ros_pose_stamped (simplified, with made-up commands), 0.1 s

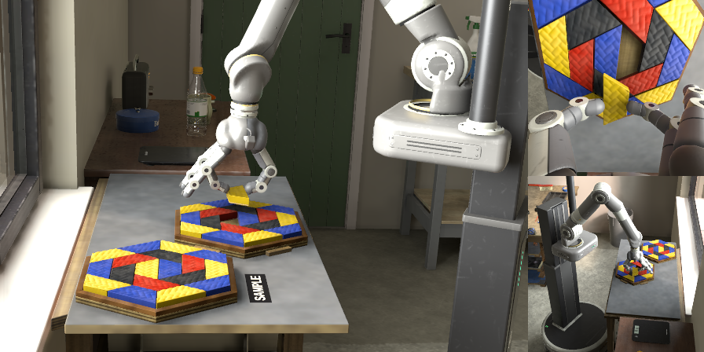R 449 204 917, 4 2 -100, 84 54 5, 33, tips 0 -30 158, 30 114 166, 0 27 160, -30 114 166. Base. Camera -270 1809 1465, 36 -89 -28, -92 -39 5
pose: {position: {x: 0.4491, y: 0.2037, z: 0.9170}, orientation: {x: 0.479, y: 0.877, z: 0.021, w: 0.013}}
gripper: {position: 0.0333}
thumb: {thumb_x: 0.0000, thumb_y: -0.0301, thumb_z: 0.1580}
index: {index_x: 0.0303, index_y: 0.1138, index_z: 0.1657}
middle: {middle_x: 0.0000, middle_y: 0.0266, middle_z: 0.1602}
ring: {ring_x: -0.0303, ring_y: 0.1139, ring_z: 0.1657}
base: {forward: 0.0000, left: 0.0000, turn_left: 0.000}

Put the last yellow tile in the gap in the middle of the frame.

pose: {position: {x: 0.4387, y: 0.2480, z: 0.9119}, orientation: {x: 0.498, y: 0.867, z: 0.020, w: 0.014}}
gripper: {position: 0.0295}
thumb: {thumb_x: 0.0000, thumb_y: -0.0292, thumb_z: 0.1569}
index: {index_x: 0.0303, index_y: 0.1136, index_z: 0.1651}
middle: {middle_x: 0.0000, middle_y: 0.0243, middle_z: 0.1595}
ring: {ring_x: -0.0303, ring_y: 0.1142, ring_z: 0.1654}
